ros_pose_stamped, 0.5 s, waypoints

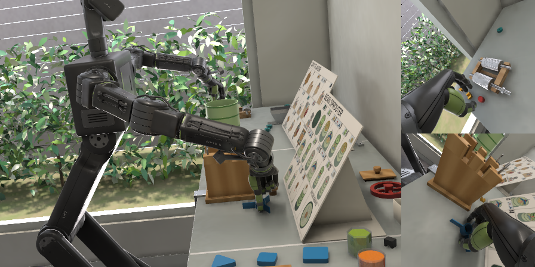R 505 -429 15, 0 1 -100, 5 100 1, 28, tips 15 17 125, 15 77 125, 6 43 74, -10 40 66, -21 39 60. L 372 646 77, -1 0 -100, -50 -86 1, 31, tips 15 -24 124, 23 -70 126, 6 -69 125, -10 -40 66, -21 -39 60. Base. Camera 488 -1761 583, -9 96 -26, 99 6 -13
right_pose: {position: {x: 0.5052, y: -0.4292, z: 0.0151}, orientation: {x: 0.027, y: 1.000, z: 0.004, w: 0.002}}
right_gripper: {position: 0.0284}
right_thumb: {thumb_x: 0.0153, thumb_y: 0.0170, thumb_z: 0.1248}
right_index: {index_x: 0.0150, index_y: 0.0775, index_z: 0.1253}
right_middle: {middle_x: 0.0058, middle_y: 0.0433, middle_z: 0.0740}
right_ring: {ring_x: -0.0098, ring_y: 0.0398, ring_z: 0.0660}
right_little: {little_x: -0.0215, little_y: 0.0391, little_z: 0.0597}
left_pose: {position: {x: 0.3717, y: 0.6465, z: 0.0766}, orientation: {x: 0.966, y: -0.260, z: -0.004, w: 0.002}}
left_gripper: {position: 0.0312}
left_thumb: {thumb_x: 0.0150, thumb_y: -0.0236, thumb_z: 0.1245}
left_index: {index_x: 0.0234, index_y: -0.0703, index_z: 0.1259}
left_middle: {middle_x: 0.0061, middle_y: -0.0694, middle_z: 0.1253}
left_ring: {ring_x: -0.0095, ring_y: -0.0397, ring_z: 0.0656}
left_little: {little_x: -0.0209, little_y: -0.0393, little_z: 0.0596}
base: {forward: 0.0000, left: 0.0000, turn_left: 0.000}

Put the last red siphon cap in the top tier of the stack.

right_pose: {position: {x: 0.5053, y: -0.4293, z: 0.0141}, orientation: {x: 0.027, y: 1.000, z: 0.006, w: 0.002}}
right_gripper: {position: 0.0295}
right_thumb: {thumb_x: 0.0143, thumb_y: 0.0158, thumb_z: 0.1238}
right_middle: {middle_x: 0.0058, middle_y: 0.0435, middle_z: 0.0736}
right_ring: {ring_x: -0.0098, ring_y: 0.0399, ring_z: 0.0654}
right_little: {little_x: -0.0208, little_y: 0.0390, little_z: 0.0591}
left_pose: {position: {x: 0.3721, y: 0.6462, z: 0.0767}, orientation: {x: 0.965, y: -0.261, z: -0.004, w: 0.002}}
left_gripper: {position: 0.0600}
left_thumb: {thumb_x: 0.0149, thumb_y: 0.0077, thumb_z: 0.1240}
left_index: {index_x: 0.0193, index_y: -0.1023, index_z: 0.1246}
left_middle: {middle_x: 0.0058, middle_y: -0.0440, middle_z: 0.0858}
left_little: {little_x: -0.0207, little_y: -0.0393, little_z: 0.0598}
base: {forward: 0.0001, left: 0.0001, turn_left: 0.000}
